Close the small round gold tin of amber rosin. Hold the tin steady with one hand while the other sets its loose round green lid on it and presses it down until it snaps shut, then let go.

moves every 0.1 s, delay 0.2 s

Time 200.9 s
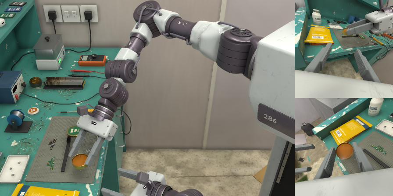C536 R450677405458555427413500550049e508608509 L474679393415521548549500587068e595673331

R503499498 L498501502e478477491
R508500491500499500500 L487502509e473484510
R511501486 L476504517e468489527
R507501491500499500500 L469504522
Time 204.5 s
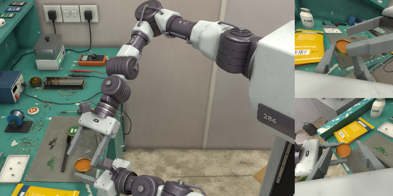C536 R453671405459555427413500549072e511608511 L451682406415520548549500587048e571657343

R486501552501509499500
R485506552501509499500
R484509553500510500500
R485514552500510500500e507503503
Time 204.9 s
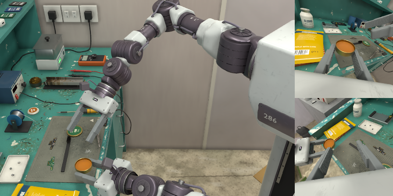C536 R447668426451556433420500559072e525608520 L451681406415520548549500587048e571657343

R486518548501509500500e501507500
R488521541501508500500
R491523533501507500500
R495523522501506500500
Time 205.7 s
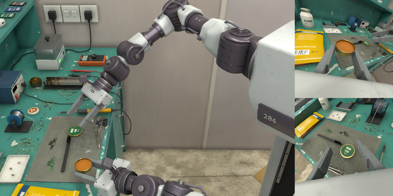C536 R437683459438557446434499575072e534610524 L451681406415521548549500587048e571657343

hold
hold
hold
hold
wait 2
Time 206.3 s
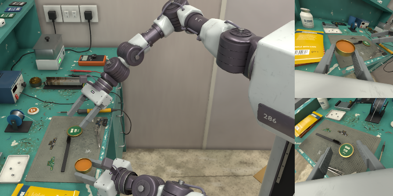C536 R437684459438557447434499575072e533610524 L451681406415520548549500587048e571657343

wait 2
R499508497
R496516494
R495517494
R497514495500501500494e477509488
R499511497
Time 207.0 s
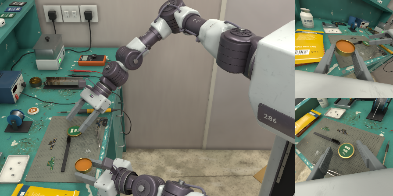C536 R435688458438557446434499575072e530611523 L451682406415521548549500587048e571657343

R500508498
hold
hold
hold
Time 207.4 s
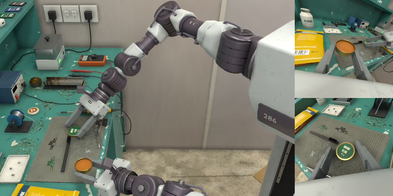C536 R433693457438557447435499576066e527613521 L451681406415520548549500587048e571657343

R503500500499500500460
R503500500499500500460
R502500500500500500460
R502499499500500500460
R502499499500500500490
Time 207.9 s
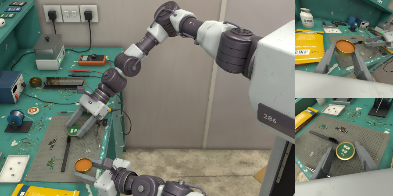C536 R433693457438557447435500576057e527613521 L451682406415520548549500587048e571657343

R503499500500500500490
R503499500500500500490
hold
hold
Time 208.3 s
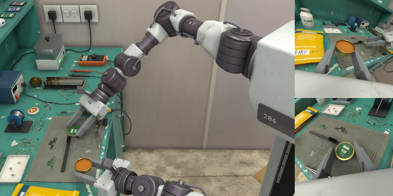C536 R433693457438557447435499576054e526613521 L451682406415520548549500587048e571657343

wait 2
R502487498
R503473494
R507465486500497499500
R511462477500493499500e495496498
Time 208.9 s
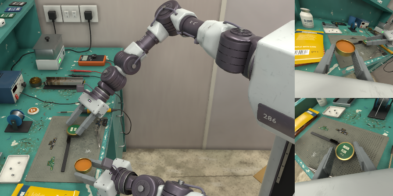C536 R433689456438557447435499576054e527613521 L451682406415520548549500587048e571657343

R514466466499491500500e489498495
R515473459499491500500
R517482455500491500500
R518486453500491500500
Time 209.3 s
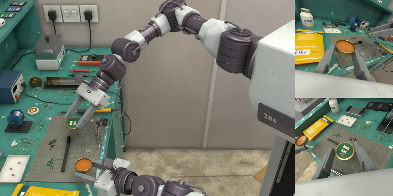C536 R438674445443557441428500569055e530610523 L451681406415520548549500587048e571657343

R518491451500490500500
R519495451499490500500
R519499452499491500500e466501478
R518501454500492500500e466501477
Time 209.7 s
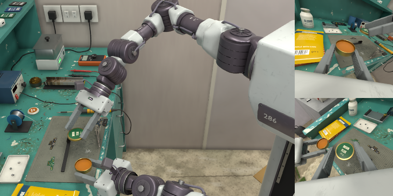C536 R445670425452558434419500558056e523608519 L451681406415520548549500587048e571657343

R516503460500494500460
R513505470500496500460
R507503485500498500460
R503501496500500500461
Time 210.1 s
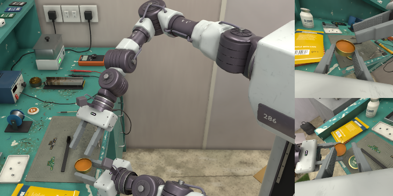C536 R451671407459558429413500550042e512608512 L451682406415520548549500587048e571657343

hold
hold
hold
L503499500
